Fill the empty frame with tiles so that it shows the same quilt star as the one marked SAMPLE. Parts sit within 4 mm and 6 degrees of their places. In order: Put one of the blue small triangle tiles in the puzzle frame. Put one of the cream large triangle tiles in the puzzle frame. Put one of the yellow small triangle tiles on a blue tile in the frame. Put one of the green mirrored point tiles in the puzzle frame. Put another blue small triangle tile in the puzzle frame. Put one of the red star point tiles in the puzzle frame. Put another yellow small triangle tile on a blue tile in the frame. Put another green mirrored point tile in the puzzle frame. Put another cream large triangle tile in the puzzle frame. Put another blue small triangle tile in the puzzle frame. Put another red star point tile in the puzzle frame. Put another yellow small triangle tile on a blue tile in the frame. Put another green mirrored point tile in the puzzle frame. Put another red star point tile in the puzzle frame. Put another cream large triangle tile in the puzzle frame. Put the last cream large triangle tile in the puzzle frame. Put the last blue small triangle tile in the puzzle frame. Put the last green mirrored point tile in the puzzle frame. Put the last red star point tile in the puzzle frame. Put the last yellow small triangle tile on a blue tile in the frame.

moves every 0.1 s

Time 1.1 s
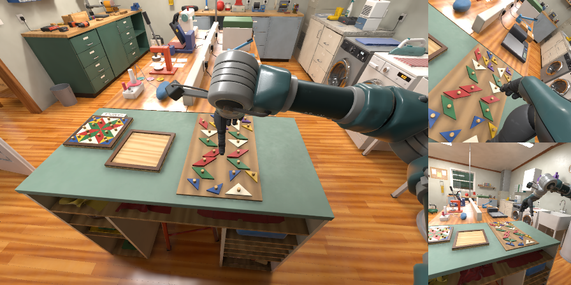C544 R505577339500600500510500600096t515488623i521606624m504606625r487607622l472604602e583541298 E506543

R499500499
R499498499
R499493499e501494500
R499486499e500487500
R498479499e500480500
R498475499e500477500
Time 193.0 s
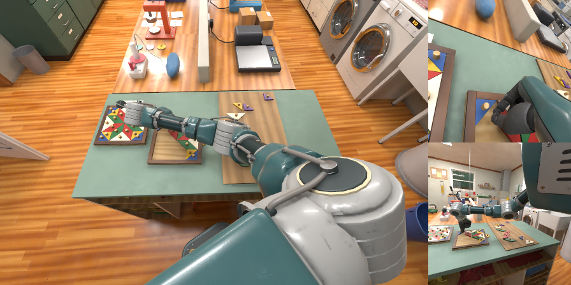C561 R440661364495600499546503589000t515542624i516553626m507544571r490540564l479539557e511608314 E468560

R498493497501499495500m500500497r500501498l500501498
Rr500501498
R500499499500500499500
hold
Ri501496498
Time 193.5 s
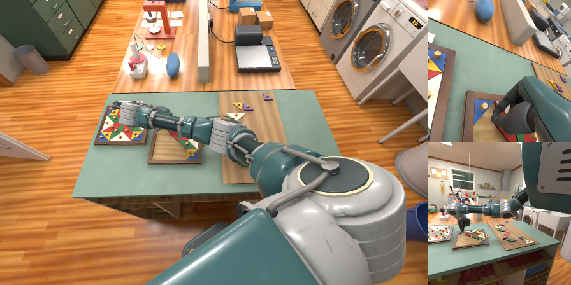C561 R440659363500600500546500589000t515542624i516553626m507544568r490541561l478540555e509607314 E468560

Rt501504499i501496499
R500495498t500500499i500500499m500500501r500500501l501499501
R501491498500499500500t500491500i499507500m500500504r500500502l501499503
R502491498500496500500t500486500i498514501m500500505r500498503l500498503
R504494497500494500500t500487500i499512500m500500502r500499503
R506497496500491500500i499507500m500500502l500500502
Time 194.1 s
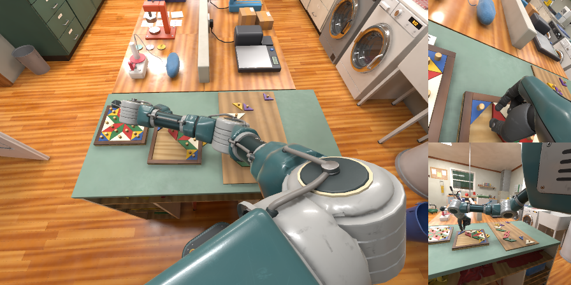C561 R441656363500600500542500591009t515531624i515565626m507544573r490540564l479539558e511607315 E468560

R507497496500489500500t500497500r500500502
R509498495500487500500r500501501
R510499494500485500500
R511500494500484500500e528499507
R511499495500484500500
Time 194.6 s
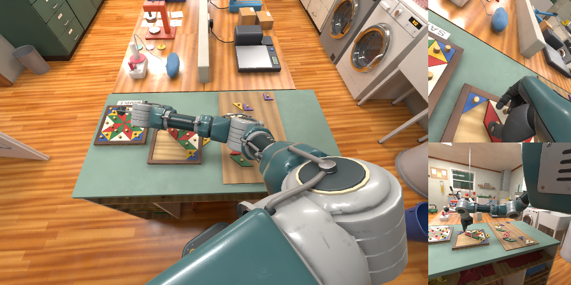C561 R445656361500600500520500598013t515527624i515566626m507544574r490540566l479539560e523608318 E468560

R510499495500485500500t500501500
R508500495499487500500
R506500496500490500500
R505499497500493500500
R503499497500495500500
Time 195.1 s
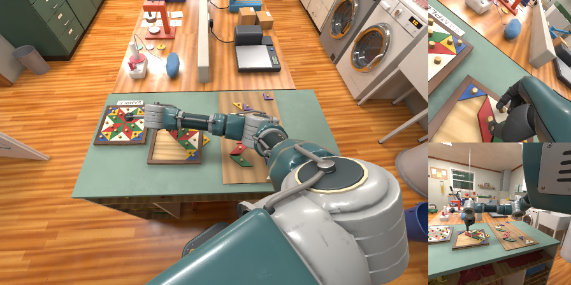C561 R449656360500600500499500600012t515528624i515566626m507544574r490541566l479539560e532607319 E468560

R502499498500497500500
hold
hold
hold
R500505498
R500511498
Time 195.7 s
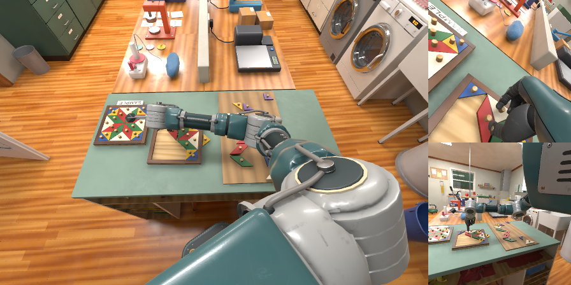C561 R450656360500600500497500600012t515528624i515566626m507544574r490541566l479539560e534607319 E468560

R500515497
R499514498t500502500i500497500
R499511498t500504500i501495500
R500507499t500504500i501494500
Rt500504500i501494500
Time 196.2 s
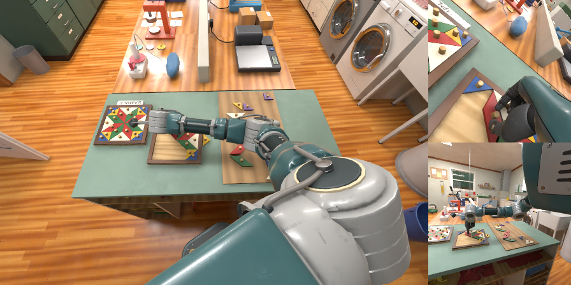C561 R450662359500600500497500600006t515531624i516562626m507544574r490541566l479539560e533609317 E468560

Rt500504500i500495500
Rt500504500i500494500
Rt500504500
R500500499t500503499i501495498
R500500499500499500500t500504498i501494497m500500498r500500498l500500498
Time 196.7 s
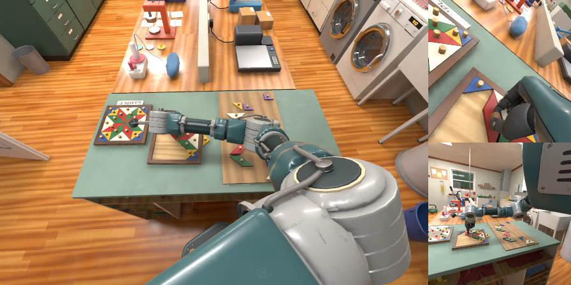C561 R450663359500600500497500600001t515534625i516558627m507544574r490541566l479539560e533609317 E468560

R500499499500498500500m500500497r500500497
R500498499500496500500m500500497l500500497
R500498500500495500500t500504499i500496499m500500497r500500497
R501499501500496500500
Ri501496499m500500498r499501498l500501498
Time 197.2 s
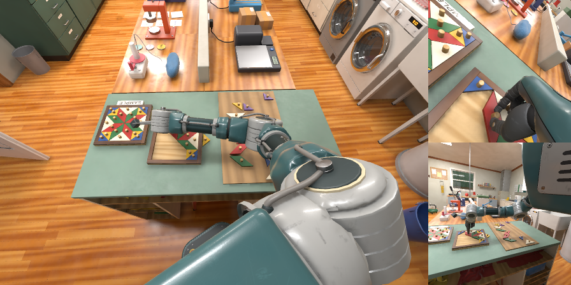C561 R450662360500600500491500600002t515534624i516557626m507544570r491540562l479539556e535608318 E468560

R500499500
hold
hold
hold
R500500499500502500500
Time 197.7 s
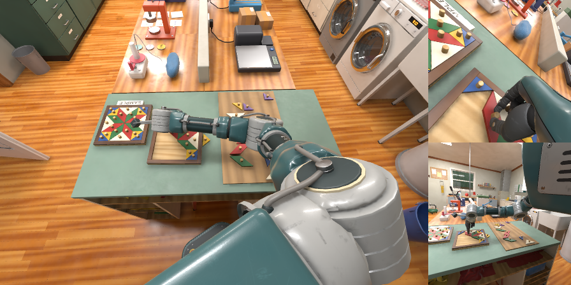C561 R450662360500600500491500600002t515534624i516557626m507544569r490541561l478540555e535608318 E468560

R500500499500503500500t500503499i500497499
R499500499500503500500t500501500i500499500
R499500499t500499500i500501500
Rt500499500i500501500
Rt500498500i500502500
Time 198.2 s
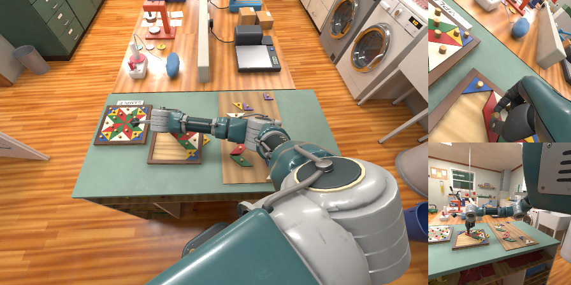C561 R450663360500600500494500600004t515532624i516558626m507544569r490541561l478540555e534608318 E468560

Rt500497500i500503500
R500497498t500495500i499507500m500500501r500500501l500500501
R500491498t500497500m500500502r500500502l500499502e501495504
R500485499m500499504l501499503
R502482499r500500502l501499503
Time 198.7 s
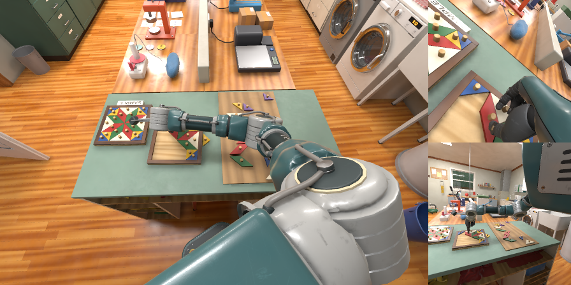C561 R450659360500600500494500600011t515528624i515565626m507543572r490541562l478539557e535607319 E468560

R505484498m499500502r500500502
R511490495m499500502r500500502l500500502
R518496493500501500500r500500502
R527499491500502500500
R536499489r500499501
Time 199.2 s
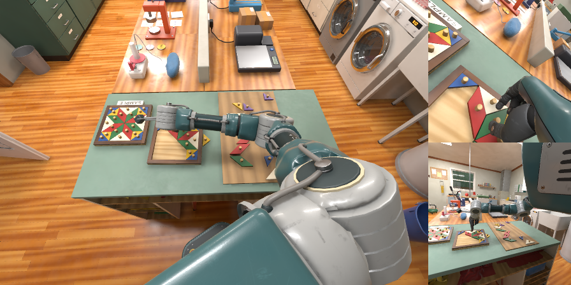C561 R459656358500600500495500600011t515528624i515566626m506543574r490541565l478539560e542606319 E468560

R545500486500502500500e543494496
R549500485500502500500e547490494
R547499486500502500500e545488493
R541500487
R532503490500501499500
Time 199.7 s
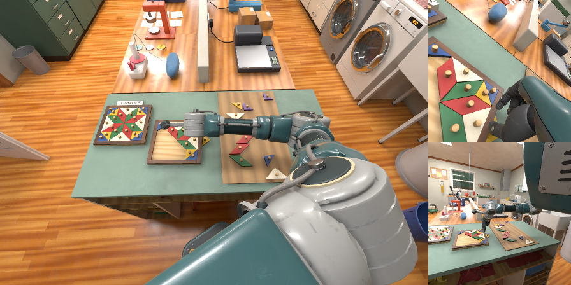C561 R481656352499600500498500600011t515528624i515566626m506543574r490540566l478539560e563602316 E468560

R524506492500501499500
R515507494
R509507496500501500500
hold
R501502499
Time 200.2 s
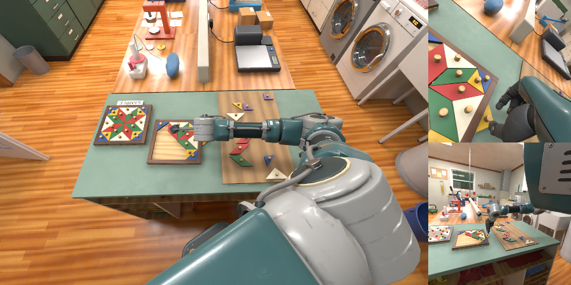C561 R487659351500600500499500600011t515528624i515566626m506543574r490540566l478539560e570600314 E468560

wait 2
R500499498
R500502498
R500508497
R500513497
R500514497
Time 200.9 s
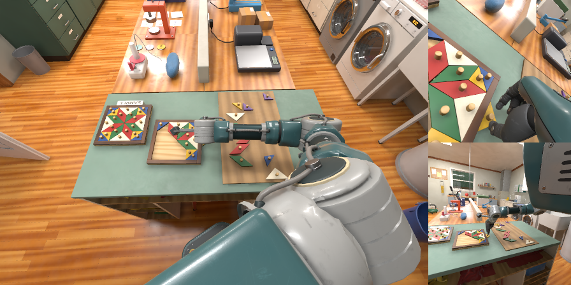C561 R487662350500600500499500600011t515528624i515566626m506543574r490540566l478539560e570601313 E468560

R500512499500500500500t500505500i500493500
R499509499
R499505499i500493499
Rt500504500i501493499
Rt500504500i501494500
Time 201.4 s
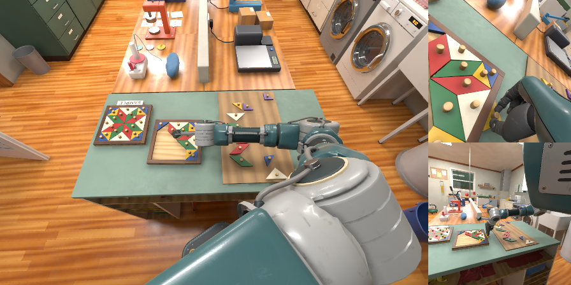C561 R487666350500600500499500600002t515533624i516558626m506543574r490540566l478539560e569603312 E468560

Rt500501500i500499500
Rt501503499i501496498m500500498r500500499l501500498
Rm500500497r500500497
R500497499t501507498i501493498l501500497
R501494498i500494499m500500497r500500497
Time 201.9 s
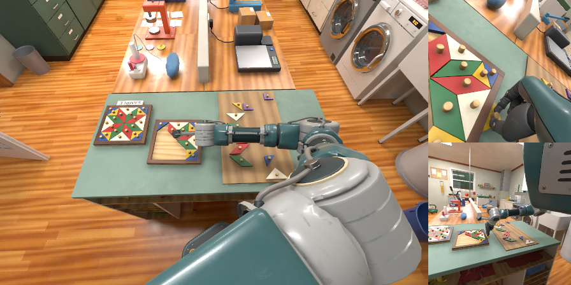C561 R487666350500600500499500600001t515533624i516557625m506543572r490540563l479539558e569603312 E468560

R502489499r500501498l500501498
R503485499t500506499m500500498r500501498
R502484499
R500486499
R499491498
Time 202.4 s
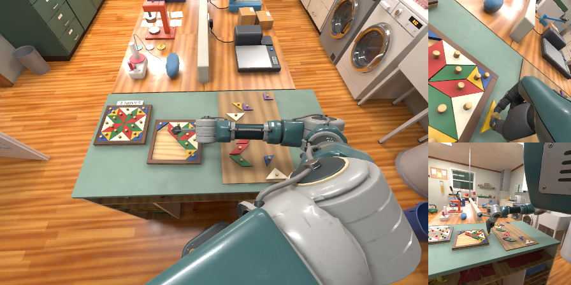C561 R488660350500600500499500600001t515534625i516557626m506543569r490541561l479540556e571600313 E468560

hold
hold
hold
R498493500500501500500e499495504
R495488501500502500500
R490488502500504500500
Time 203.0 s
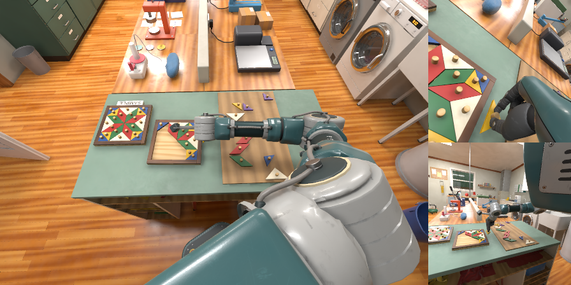C561 R487657351500600500501500600001t515534625i516557626m506543569r490541561l479540556e570599314 E468560

R484493502500507500500
R476496505500510500500
R469499508500513500500
R463500510500517500500
R459500511501519499500
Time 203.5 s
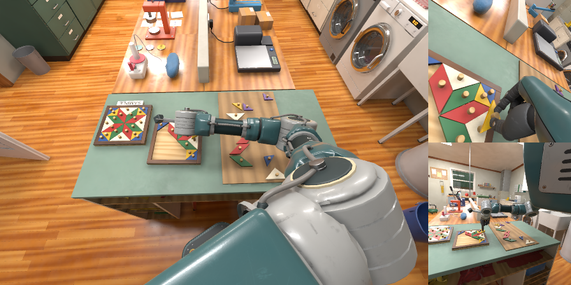C561 R475655354499600499520501598001t515534625i516557626m506543569r490541561l479540556e553607316 E468560

R456499512501520499500
R455499511501520500500e436505504
R456499511500520500500
R457500511500519500500
R461499510501517500500
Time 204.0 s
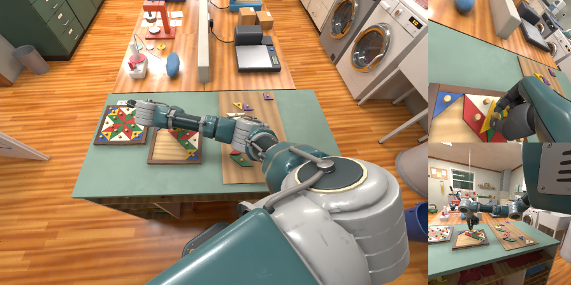C561 R454655360500600499552501586001t515534625i516557626m506543569r490541561l479540556e522609316 E468560

R466499508501515500500
R473500507501512500500
R479502505500510500500
R487506503501506500500
R492508501501504500500
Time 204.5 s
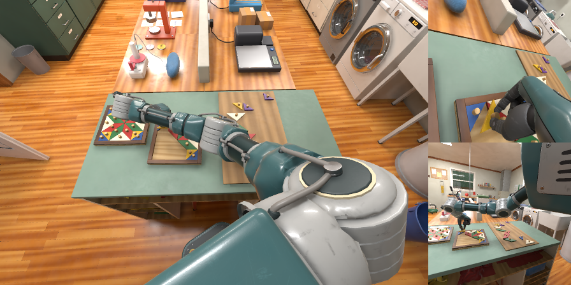C561 R441656364500600500568500574001t515534625i516557626m506543569r490541561l479540556e502604313 E468560

R497510499
R499509498
hold
R500502499
hold
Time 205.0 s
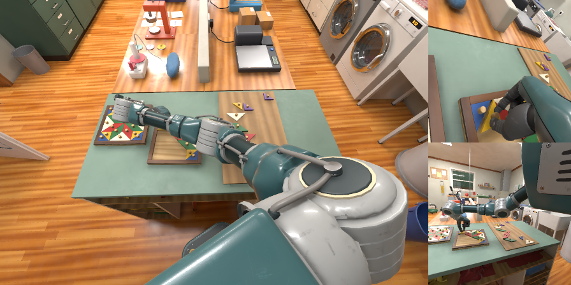C561 R440660364500600500569500573001t515534625i516557626m506543569r490541561l479540556e500604312 E468560

hold
hold
R500500498500501500500
R501501498500503500500
R501503498
R500504498
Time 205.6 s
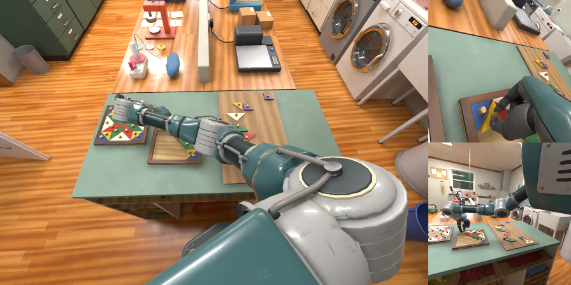C561 R440661364500600500571500571001t515534625i516557626m506543569r490541561l479540556e499604312 E468560

R500504499
R500503499
R500502500500501500500
R500501500
R500500500500501500500
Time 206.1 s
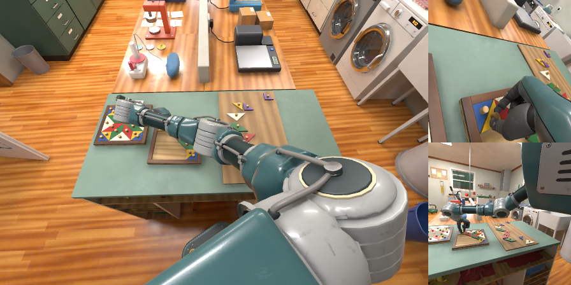C561 R440662364500600500571500570001t515534625i516557626m506543569r490541561l479540556e498604311 E468560

hold
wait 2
R501500499t501503499i501497499
R501501499t501500500i500499500
Rt500499500i500501500
Rt500499500i500502500
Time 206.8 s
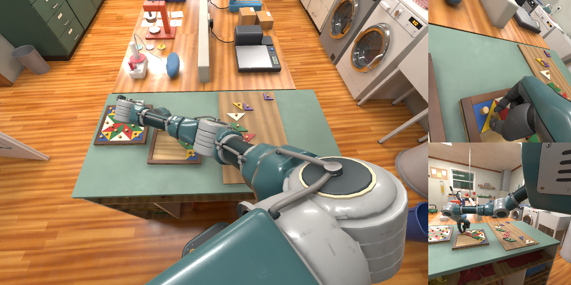C561 R441663364500600500572500570003t515532625i516557626m506543569r490541561l479540556e498604311 E468560

R500499499t500498500i500503500
R500497499t500497500i500503500
R500491499t500494500i499508500m500500502r500500502l500500501
R500485499t500496499i499507499l500500502
R502482498t500499499i499505499m500500502
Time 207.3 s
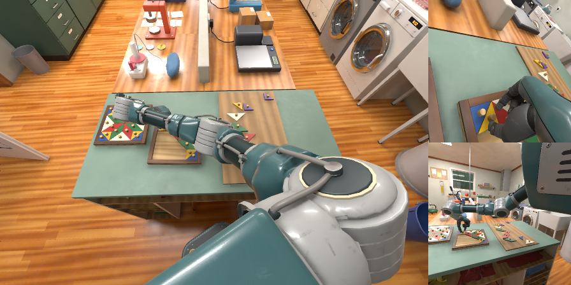C561 R441659365500600500572500570012t515527624i515565625m506543571r490541563l478540557e499604312 E468560

R505484496t500501500m500500502r500500502l500500502
R511490493500498500500m500500502r500500502
R517496490500496500500m500500502r500500502e525508505
R526499486500494500500m500500502l501499501e536512505
R534499482500492500500r500499501e545514503
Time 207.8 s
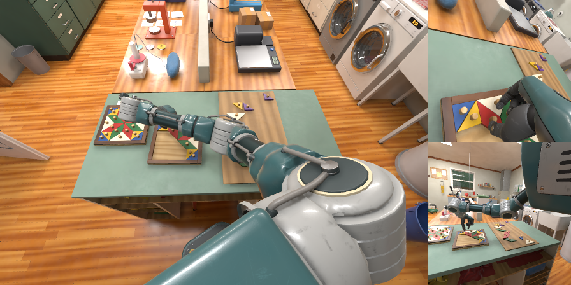C561 R449655361500600500567500574011t515528625i515566625m506543574r490541565l479540559e510607314 E468560

R542500478500491500500e554515500
R547500475500490500500i500499500e559512498
R549500474500489499500e562508497
R550499474500488499500
R549499474499489500500
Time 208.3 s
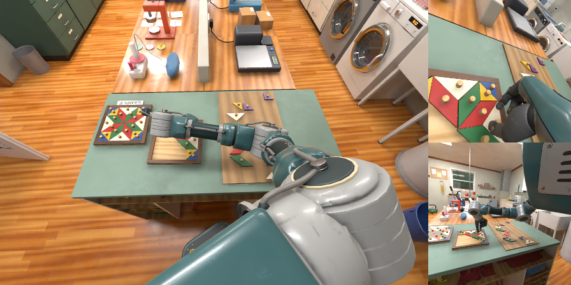C561 R473655349500600501552499585011t515528625i515565625m506543574r490540566l479539559e539612313 E468560

R549499475499489500500
R549499475500489500500
R549499474500489499500e561480491
R549499474500489499500
R549500475499489500500
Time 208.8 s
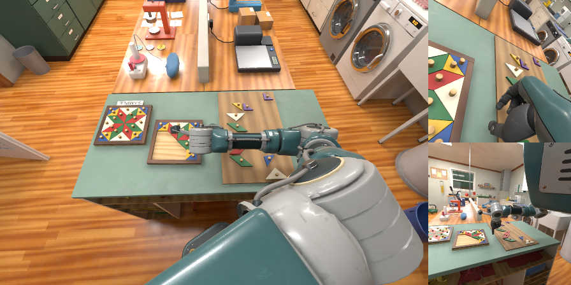C561 R498656337500600501535499594011t515528625i515565625m506543574r490540566l479539559e569606309 E468560

R550500475499489500500
R549499475500489500500
R544499476500490500500
R538499479500491500500
R530501484500493500500
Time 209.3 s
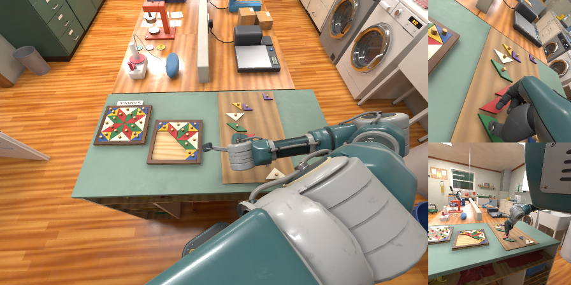C560 R520656327500600500518500598011t515528625i515565625m506543574r490540566l479539559e593586303 E468560

R523502487500494500500
R515503491
R509503495500498500500
R504503497
hold
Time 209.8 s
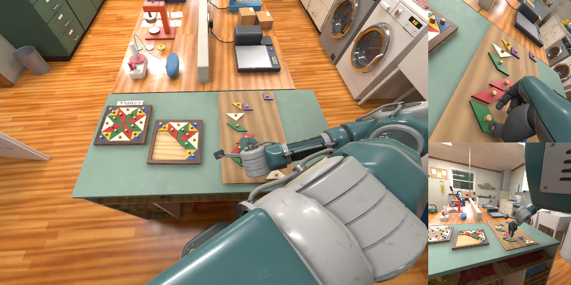C560 R526657324499600500513500599011t515528625i515565625m506543574r490540566l479539559e599576302 E468560

hold
hold
R499505499
R499511499
R499515498
R499515499t500504500i500498500
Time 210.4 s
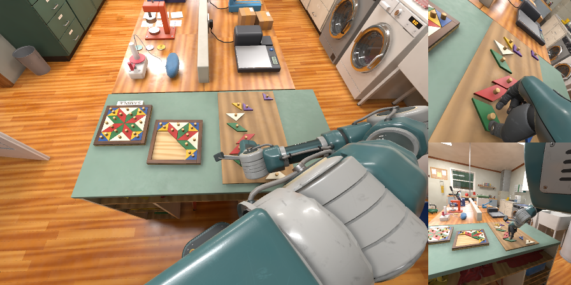C560 R526662324500600500514500599011t515528625i515565625m506543574r490540566l479539559e598579302 E468560

R499511499t500506499i500496500
R500507499i500496500
Rt500505500i500496500
Ri500496500
Rt500503500i500496500
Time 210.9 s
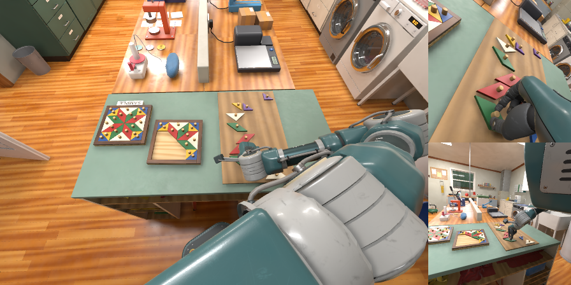C560 R526664324500600500514500599001t515535625i515560626m506543574r490540566l479539559e598581301 E468560

Rt500505500
Rt500504499i500496499m500500499
R499497499i501496498m500500497r500501498l500500498
R499491500t501506498i501493498r500500497
R498484500m500500497r500500497l500500497
R496479500i501495499m500500497r500500497e501486507
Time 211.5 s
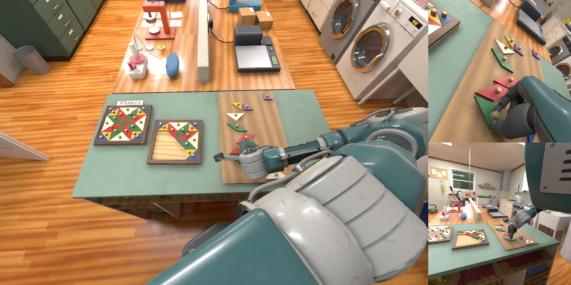C560 R525661324500600500514500599000t515536625i516559625m506544571r490540563l479539557e598579301 E468560

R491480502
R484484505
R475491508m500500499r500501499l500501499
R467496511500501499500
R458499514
